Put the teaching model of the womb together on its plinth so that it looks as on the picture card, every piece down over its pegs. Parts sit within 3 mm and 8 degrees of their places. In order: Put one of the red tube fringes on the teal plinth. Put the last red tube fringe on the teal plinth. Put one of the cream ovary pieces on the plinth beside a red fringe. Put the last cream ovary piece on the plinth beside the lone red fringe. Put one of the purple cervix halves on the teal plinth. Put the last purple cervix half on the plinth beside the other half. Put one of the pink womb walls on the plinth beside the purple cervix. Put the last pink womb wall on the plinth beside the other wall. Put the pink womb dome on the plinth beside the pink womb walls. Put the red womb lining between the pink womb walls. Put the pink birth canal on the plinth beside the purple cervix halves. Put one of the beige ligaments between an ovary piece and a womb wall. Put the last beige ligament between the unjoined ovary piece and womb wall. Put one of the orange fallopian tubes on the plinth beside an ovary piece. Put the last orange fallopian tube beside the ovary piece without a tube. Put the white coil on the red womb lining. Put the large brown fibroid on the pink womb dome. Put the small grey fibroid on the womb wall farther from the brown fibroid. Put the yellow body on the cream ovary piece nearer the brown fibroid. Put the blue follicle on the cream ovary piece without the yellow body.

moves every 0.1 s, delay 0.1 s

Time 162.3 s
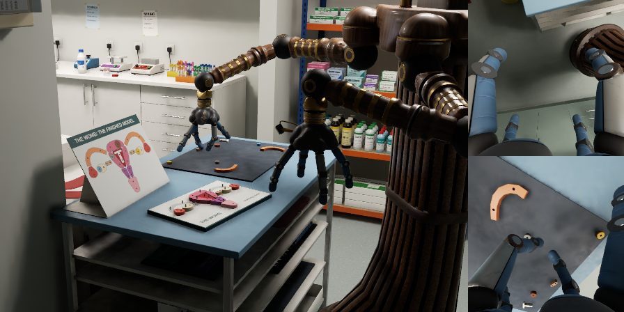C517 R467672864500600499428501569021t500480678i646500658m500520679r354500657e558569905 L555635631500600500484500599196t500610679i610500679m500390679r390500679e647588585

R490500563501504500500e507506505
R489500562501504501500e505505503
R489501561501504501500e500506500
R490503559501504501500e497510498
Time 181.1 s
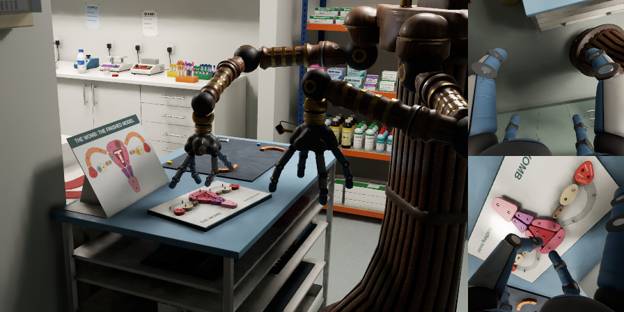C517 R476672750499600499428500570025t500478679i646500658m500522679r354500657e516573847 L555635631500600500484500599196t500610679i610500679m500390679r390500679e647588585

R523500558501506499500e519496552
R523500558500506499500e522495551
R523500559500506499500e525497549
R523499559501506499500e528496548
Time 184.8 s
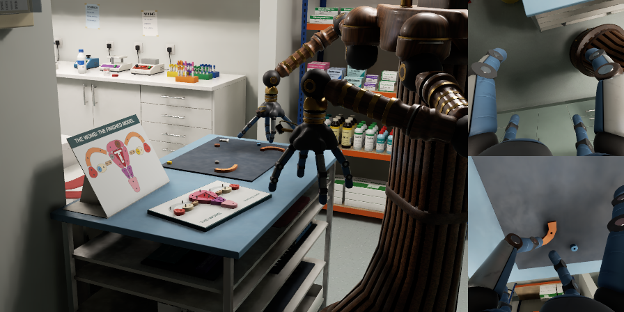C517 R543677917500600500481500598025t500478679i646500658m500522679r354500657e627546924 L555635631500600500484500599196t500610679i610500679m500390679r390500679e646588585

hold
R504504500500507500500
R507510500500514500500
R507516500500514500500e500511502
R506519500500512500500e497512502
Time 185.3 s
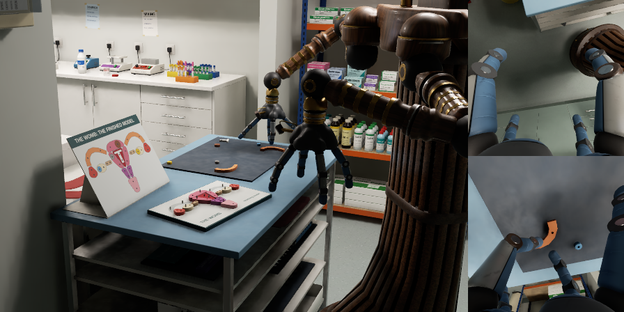C517 R545682917500600500496500600025t500478679i646500658m500522679r354500657e628549925 L555635631500600500484500599196t500610679i610500679m500390679r390500679e646588585

R503517500500507500500e497511502
R502511499e497508501
R501505499e497502500
Re498500500
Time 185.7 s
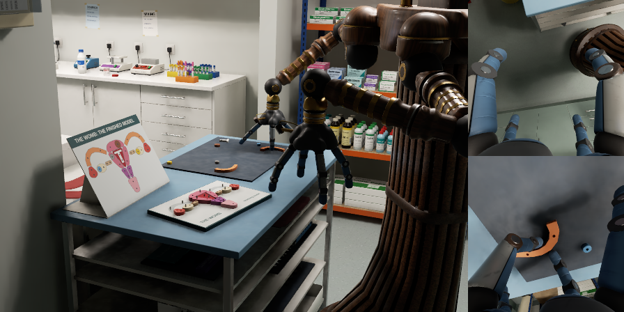C517 R545687917500600500503500600024t500478679i646500658m500522679r354500657e626552925 L555635631500600500484500599196t500610679i610500679m500390679r390500679e646588585

hold
Rt500503500m500497500
Rt500505500m500495500
Rt500506500m500494500
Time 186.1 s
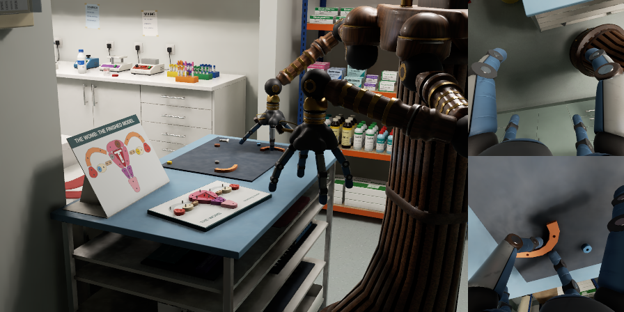C517 R545687917500600500503500600020t500480679i646500658m500520679r354500657e626552925 L555635631500600500484500599196t500610679i610500679m500390679r390500679e646588585

Rt500502499i499500501m500495498r502500501
Rt500503498i494500505m500493497r506500505
Rt500503498i492500506r507500506
Ri492500506r505500504
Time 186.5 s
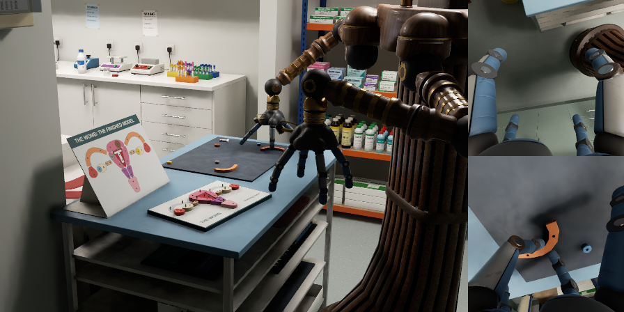C517 R545687917500600500503500600014t500483678i641500662m500517679r358500661e626552925 L555635631500600500484500599196t500610679i610500679m500390679r390500679e646588585

Ri494500505r506500505
Ri496500503r506500505
Ri496500503r505500504
hold
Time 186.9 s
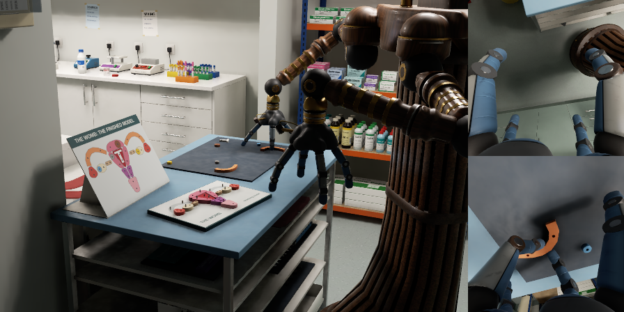C517 R545687917500600500503500600014t500483678i634500667m500517679r365500667e626552925 L555635631500600500484500599196t500610679i610500679m500390679r390500679e646588585

R501498500t500504499i498500501m500495498r502500501
R501492500i496500502m500494497r503500502
R500485499t500504498i495500503r505500503
R498478493500499500500i496500503r505500503
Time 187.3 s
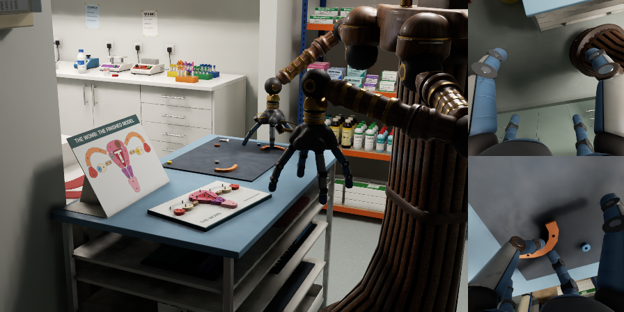C517 R545684917500600500503500600013t500484679i630500669m500516679r369500669e627550925 L555635631500600500484500599196t500610679i610500679m500390679r390500679e646588585

R494475484500498500500t500504498i496500503r505500503
R485479469500495500500e483486498
R478486454500492500500e469491498
R474492447500491500500e462497498
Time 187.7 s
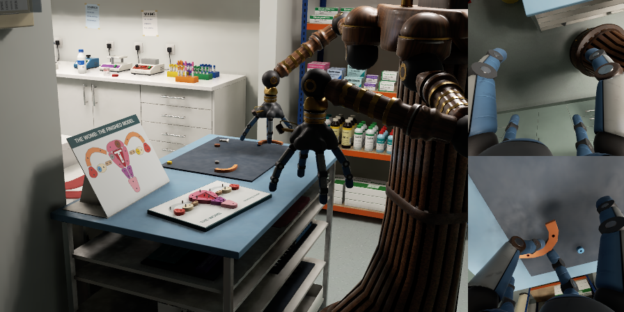C517 R539676904500600500495500600013t500484679i626500672m500516679r373500672e620544924 L556635631500600500484500599196t500610679i610500679m500390679r390500679e646588585

R473496445500490500500e458503497
R473498444499490500500e454506495
R474499445499491500500
R474499445499491500500
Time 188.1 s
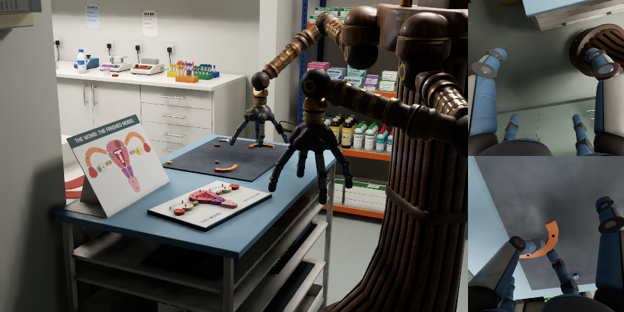C517 R526675879500600500481500598013t500484679i626500672m500516679r373500672e601546922 L555635631500600500484500599196t500610679i610500679m500390679r390500679e646588585

R473499444499490501500e449510487
R473499444500490501500
R473499445500490500500
R473499445499491500500e447511477
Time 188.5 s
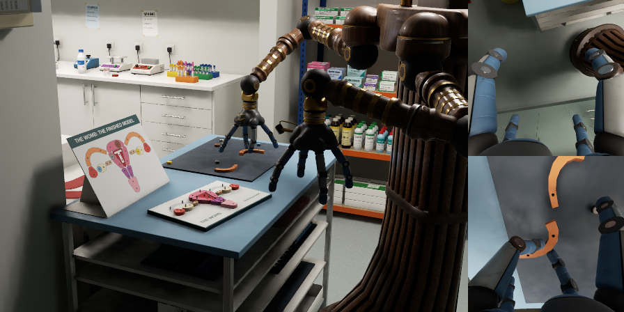C517 R514675855500600500466500594013t500484679i626500672m500516679r373500672e579550916 L555635631500600500484500599196t500610679i610500679m500390679r390500679e647588585

R473499444499491501500e449509474
R473499445500490501500e449511470
R474499445500490501500e452512469
R473498445499491501500e454511466
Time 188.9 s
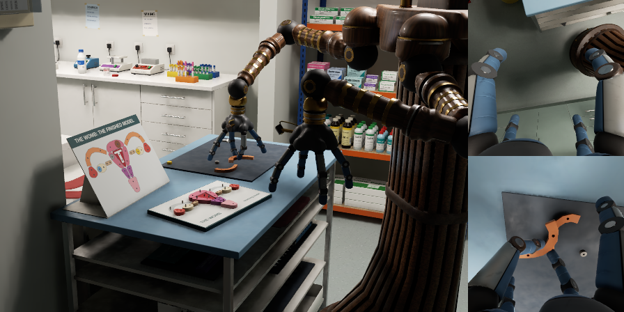C517 R501675830500600500453500588013t500484679i626500672m500516679r373500672e556554903 L555635631500600500484500599196t500610679i610500679m500390679r390500679e647588585

R474499445499491500500e455512462
R474499445500490500500e457511459
R473499445500490501500e460512457
R473499445500491501500e462512454
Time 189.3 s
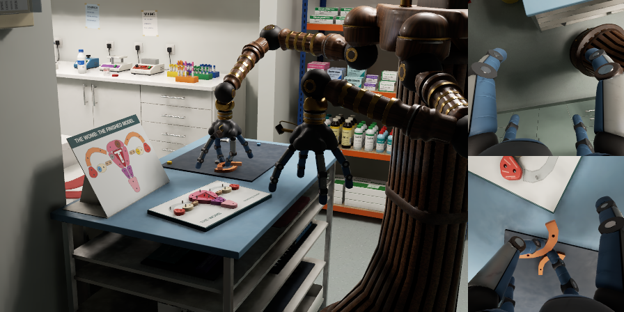C517 R489675805501600500440500580013t500484679i626500672m500516679r373500672e537559886 L555636631500600500484500599196t500610679i610500679m500390679r390500679e647588585

R473499445499491501500e466511454
R473499445499490501500e469512452
R474499446500490501500e471513449
R473498446500490501500e473512447
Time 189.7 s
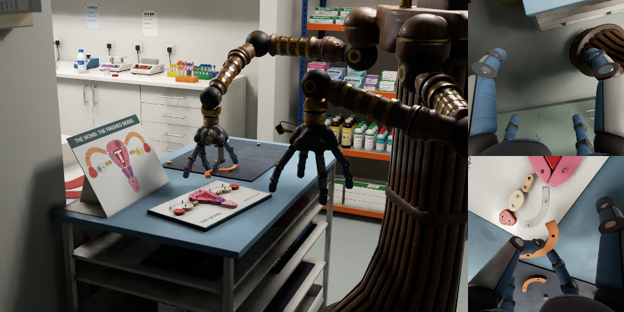C517 R476675781501600500429500571013t500484679i626500672m500516679r373500672e523564864 L555636631500600500484500599196t500610679i610500679m500390679r390500679e647588585

R473499445499491501500e477511445
R473500446499491501500
R473500446499490502500
R473500446499490502500e486515439
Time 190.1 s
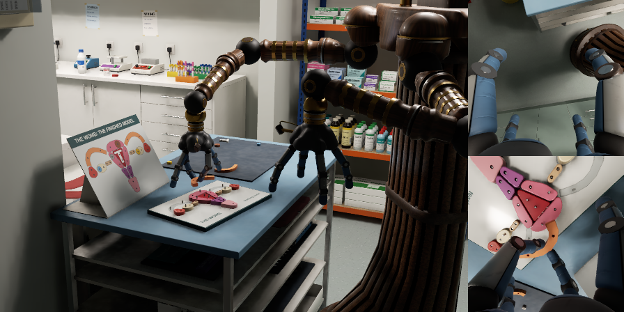C517 R463675756501600500419501559013t500484679i626500672m500516679r373500672e514569840 L555636631500600500484500599196t500610679i610500679m500390679r390500679e647588585

R473500447500491501500t500505497i499500500m500495498r501500501e490511435
R473500447500491501500
R475502450499491502500
R481507462499493502500
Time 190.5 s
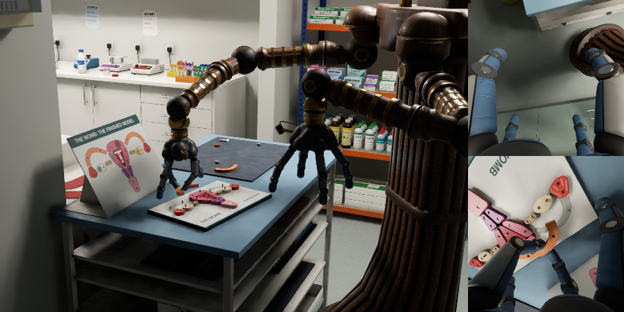C517 R452676732501600500412501547013t500485678i625500672m500517679r374500672e512575812 L555636630500600500484500599196t500610679i610500679m500390679r390500679e647588585

R486510475500496502500
R493512489500498502500
R498511499
R500507503
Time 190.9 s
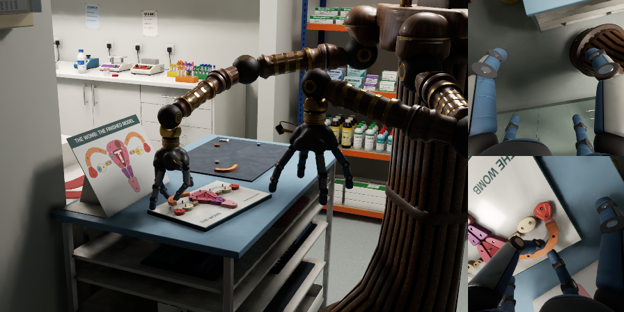C517 R448681724501600500410500543013t500485678i625500672m500517679r374500673e513580801 L555636631500600500484500599196t500610679i610500679m500390679r390500679e647588585

Rm499493497r500500499
hold
hold
hold
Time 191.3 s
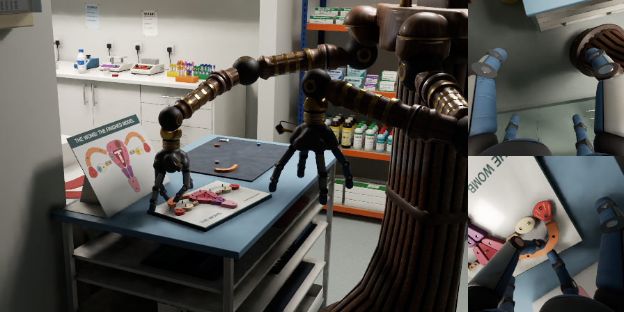C517 R448681725500600500410500543013t500485678i625500672m499517679r375500672e513581801 L556636631500600500484500599196t500610679i610500679m500390679r390500679e647588585

hold
R501498503
Rt500503499i501500500
hold
hold
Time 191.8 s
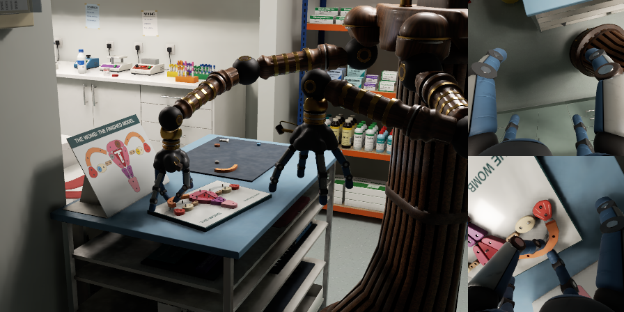C517 R447681725500600500410500544013t500484679i626500672m499517679r374500672e513580802 L555635631500600500484500599196t500610679i610500679m500390679r390500679e647588585

R502500501i501500499m500496497r498500499
Rt500503498i503500498m500497498r496500498
R501501502500499500500i505500497r494500497
R501501502i505500497m500495498r495500497
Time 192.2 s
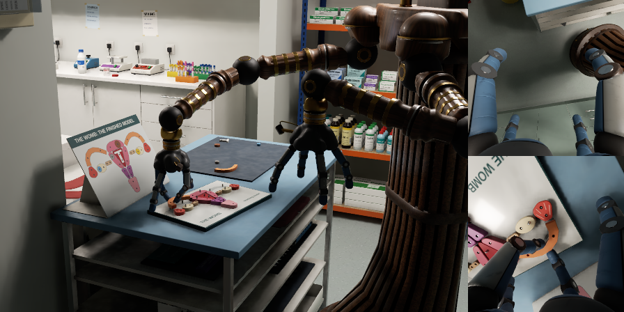C517 R448682725500600500410500543014t500484679i628500671m499517679r372500670e513581802 L555636631500600500484500599196t500610679i610500679m500390679r390500679e647588585

R501501501t500504498i502500499m500494497r499500499e501501492
R500501501i498500501r502500501
R501500501i496500502r504500502
R503500501i496500502r504500503
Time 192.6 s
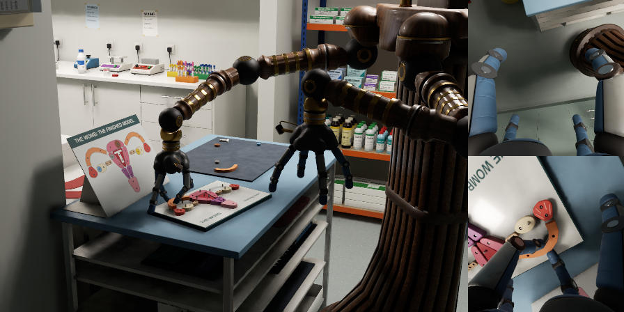C517 R447683725500600500410500543013t500484678i630500670m500517679r370500669e513581801 L555636631500600500484500599196t500610679i610500679m500390679r390500679e647588585

R502500501i497500502
R501500501
R500501501
R501503501
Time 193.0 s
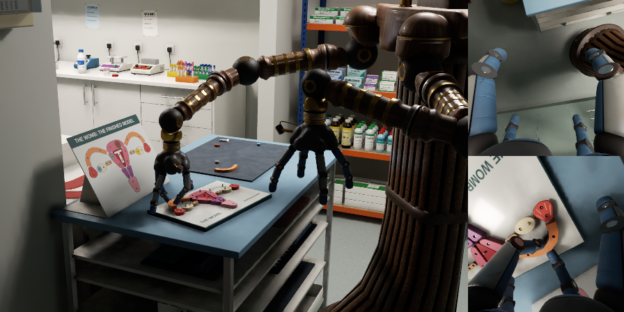C517 R448683725500600500410500543013t500484678i626500672m499517679r373500672e513581801 L555635631500600500484500599196t500610679i610500679m500390679r390500679e647588585

R501504501
R501503501
R501502502
hold
